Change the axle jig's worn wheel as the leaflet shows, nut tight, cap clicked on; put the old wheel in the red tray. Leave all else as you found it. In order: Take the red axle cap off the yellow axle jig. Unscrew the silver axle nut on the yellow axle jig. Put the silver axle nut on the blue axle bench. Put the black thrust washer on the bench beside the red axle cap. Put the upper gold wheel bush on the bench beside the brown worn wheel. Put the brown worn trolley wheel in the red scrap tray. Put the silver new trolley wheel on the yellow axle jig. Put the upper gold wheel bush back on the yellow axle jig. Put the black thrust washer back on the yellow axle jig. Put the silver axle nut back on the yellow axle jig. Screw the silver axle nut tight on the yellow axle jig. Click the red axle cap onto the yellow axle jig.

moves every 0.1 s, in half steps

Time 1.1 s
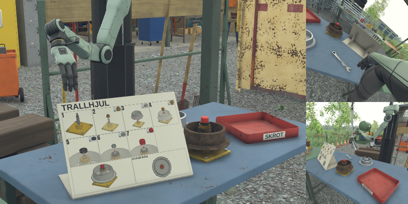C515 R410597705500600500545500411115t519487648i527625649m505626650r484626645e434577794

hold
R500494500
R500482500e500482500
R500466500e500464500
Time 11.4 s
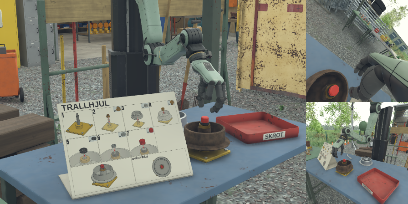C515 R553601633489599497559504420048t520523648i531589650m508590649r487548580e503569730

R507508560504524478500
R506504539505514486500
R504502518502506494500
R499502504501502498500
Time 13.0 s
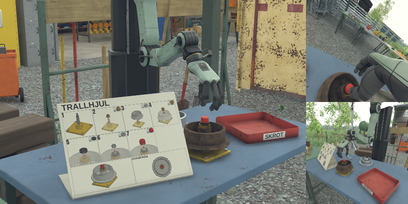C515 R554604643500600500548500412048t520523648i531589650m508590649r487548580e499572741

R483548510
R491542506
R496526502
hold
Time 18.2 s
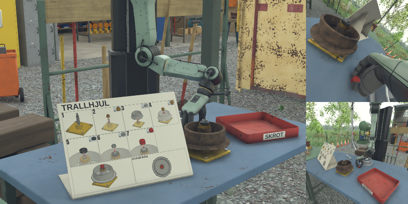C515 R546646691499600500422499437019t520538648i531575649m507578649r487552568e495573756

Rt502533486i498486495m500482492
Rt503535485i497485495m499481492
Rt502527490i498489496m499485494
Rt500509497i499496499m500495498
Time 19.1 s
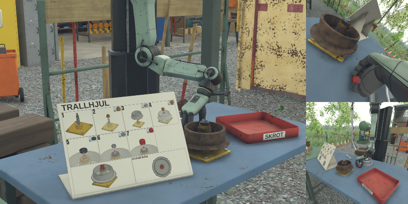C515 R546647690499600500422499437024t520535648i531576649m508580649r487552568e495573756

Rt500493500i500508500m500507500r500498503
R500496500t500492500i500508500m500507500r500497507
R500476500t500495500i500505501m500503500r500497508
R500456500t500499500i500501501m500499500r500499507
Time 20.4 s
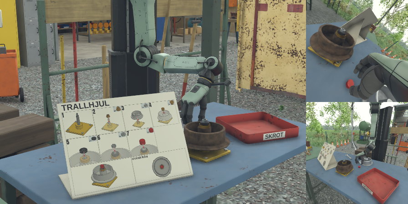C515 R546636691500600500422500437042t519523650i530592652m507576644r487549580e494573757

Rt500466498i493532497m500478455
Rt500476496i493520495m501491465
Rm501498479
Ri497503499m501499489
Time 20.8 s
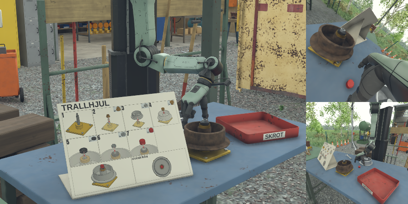C515 R546636690499600500422500437081t519489648i521624648m508553595r487549580e494573757

hold
Rm500500498
hold
R500496500t500507502i500498501
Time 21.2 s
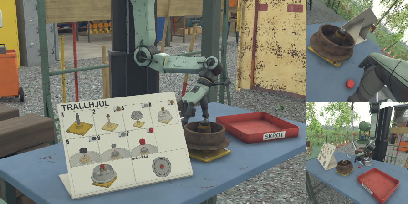C515 R546636690500600500422500437083t519487647i520625648m508553590r487549580e494573757

R500480500500496500500t500510501i500495501
R500460500500490500500t500513501i500492501
R498442499500484500500t500511500i500491501
R500432497500482500500t500510500i500491500
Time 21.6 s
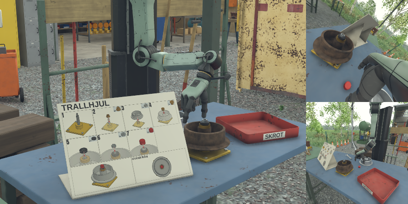C515 R546627690500600500427500432064t519501649i520616650m508553590r487549580e491573758

R501434488500484500500t500510499i500490500
R502442477500488500500t501510495i500490500
R505452454499496502500t501511488i500490496
R508464433499506502500t502511483i500490491
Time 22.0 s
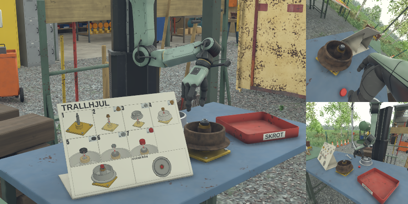C515 R546614685500600500433500426043t520515643i520602649m508553590r487549580e493573757

R510478413499512502500i501490486
R512484397499516502500t501506492i502491485
R512486391496518502500t501507497i502491490
R510488393496518502500t501507498i502491495
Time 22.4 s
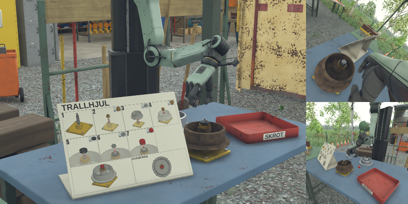C515 R549610663499600499425499434026t522525630i522588631m508553590r487549580e507571743

R510496407496516502500t500507499i501491499
R508508426497514500500t500505500i501495500
R504522461497508500500t500502500i500497500
R501530488
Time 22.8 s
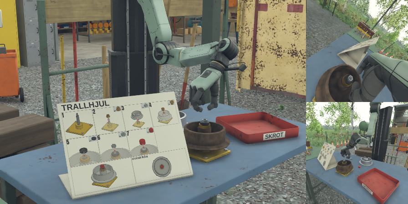C515 R551612647497600499419497442015t522532629i523580630m508553590r487549580e516566731

R502522501t500501500
R500508503t500499499i500498499
Rt500504498i501494498m500500497r500500498
Rt500501500i500499500m500500499r500499500
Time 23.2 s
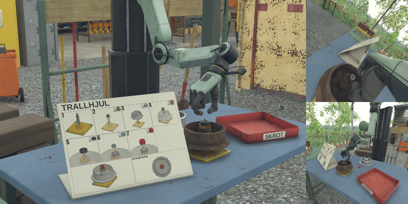C515 R551615647497600498419497442013t522533628i523578629m508553589r487549579e516566732

R500500500500498500500t500503500i500498500r500500499
R498504496500492500500t500499501i500503501m500500502r500500501
R497510490500484500500i500502501
R497516488500480500500
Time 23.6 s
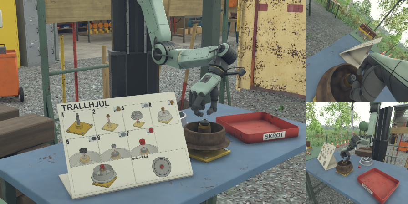C515 R551616646497600498423497436012t522534628i524578630m508552589r487548579e514567733

R495520486500480500500
R497522490498486499500
R500520497498494499500
R500512500
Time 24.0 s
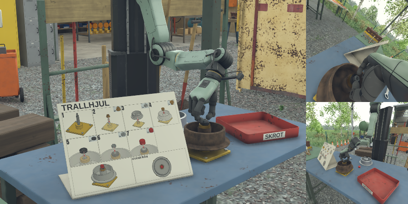C515 R550620644498600498430497429013t522533629i523579631m508552590r487548579e512568734

hold
hold
hold
Rt500503500i500496500
Rt500505500i500495500
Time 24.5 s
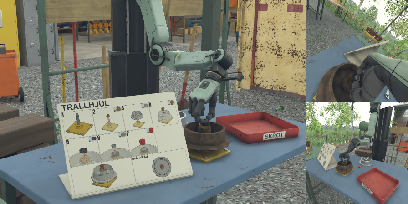C515 R550621644498600497430497429011t522535629i523577631m508552590r487548579e512568734

R500498500500498500500i500495500
R500500500500496500500i501495500
R498500499500484500500i501495500
R498500499500466500500t500498499i500498499
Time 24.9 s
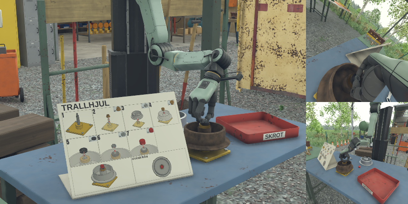C515 R550621644498600497437497422006t522537629i524573631m508552590r487548579e511569736

R500500500500448500500t501503498i501495497m500500497r500500498
R500500500500434500500t501508496i502492495m500499496r500500496
R500500497498432499500t501509496i502490495
R501500498498434499500t501510496i502489495m500500496r500500496
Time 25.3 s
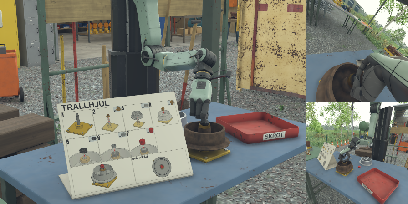C515 R550621644499600497481497402004t522538628i525572630m508552586r487548576e502572744

R501498498498438499500m500500496r500500497
R501498498498442499500m500500496r500500497
R501500498498446499500i501490495m500500496r500501497
R501500498498448499500m500500496r500501497
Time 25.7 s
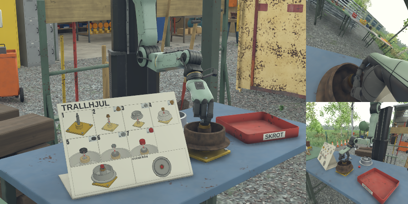C515 R550621643500600497524497403004t522538628i524571630m508552580r487549572e497573748

R500500500498448499500
R500500500500448497500m500501497r500501497
R501500498501448498500
R501500498500446500500
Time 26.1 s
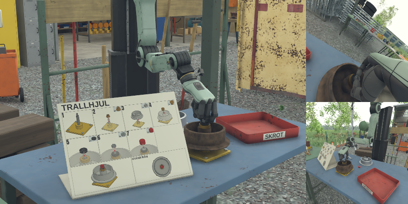C515 R550621643502600498561497421005t522538628i524571630m508553577r487550568e496572746

R501500498500444500500m500501499r500502499
R501500498500442500500
R503500500500438500500
R503500500500434500500
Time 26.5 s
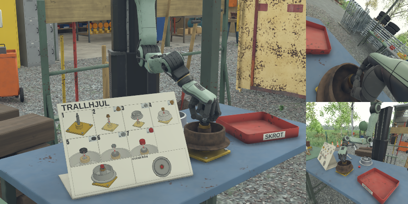C515 R551621643503600498590497456005t522538628i524571630m508554576r487552567e497571737

R503500500500430500500
R503502500500426500500
R503502500502426501500
R502500501503428500500
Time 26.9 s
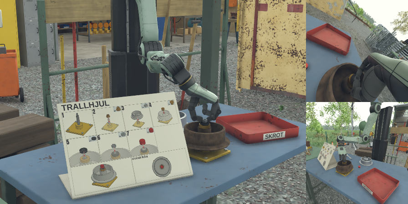C515 R551621643503600500599497511005t522538628i524571630m508554576r487552567e499565720

R502500501503428500500
R502502501502426501500
R502502501502426501500
R502502501502426501500
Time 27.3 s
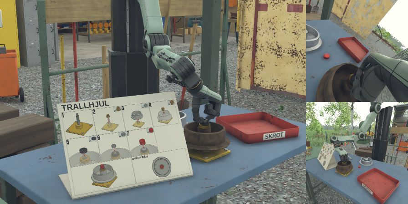C515 R552621643503600502578496563005t522538628i524571630m508554576r487552567e505555703

R502500501500430503500
R502500501499440502500
R502500501500454500500
R502500501502474501500
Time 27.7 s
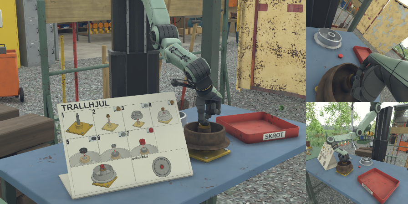C515 R552620644503600503546496589005t523538628i524571630m508554576r487552567e513545692

hold
R500502500
hold
Rt501507498i501493497
Rt500502499i500498499
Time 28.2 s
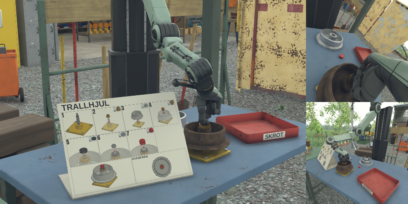C515 R552620644502600503545496589005t522538628i524571630m508554576r487552567e514543690

R498502499500504500500t500499500i500501500
R498502499500518500500
R500502497500536500500t500499500i500501500
R498502499500554500500t500498500
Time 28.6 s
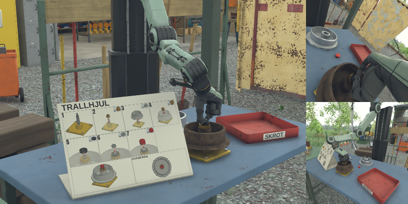C515 R552621643502600503562496579008t522537628i524573631m508554576r487552567e511547693

R498500499500566500500t500496501i499503500
R497500498500572500500t500495501i499504500
R498500499500572500500t500498500i499504499
R497502500498572499500m500499502r500499502
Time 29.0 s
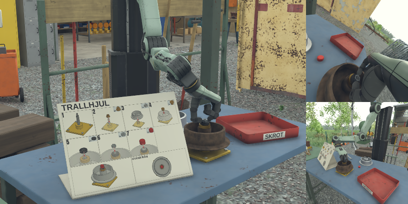C515 R552621643503600502594497535014t522532628i523578630m508554576r487552568e503558707

R498502499498572499500t500502500m500499507r500498506
R497500500498572499500i500501500r500499506
R497500500498572499500m500500507r500499507
R497502500498570499500m500500507r500499506
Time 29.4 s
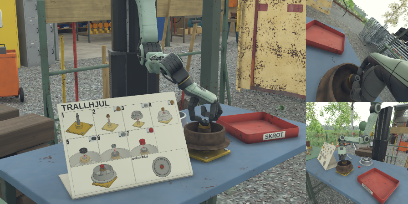C515 R551621643504600500598497481013t522534629i523579630m508553585r487550576e498567725

R497502500499570502500r500498505
R497500500499568502500
R499500502497566500500m500500501
R499500502497562500500m500500501
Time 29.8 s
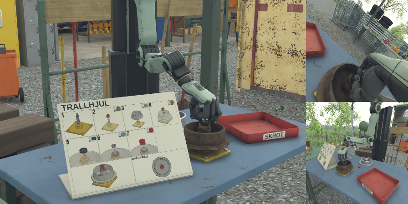C515 R550621643503600499576497435012t522534629i523579630m508552589r487548579e496571739

R499500502497558500500
R499502502497554500500
R499502502499552502500
R500500500499552502500
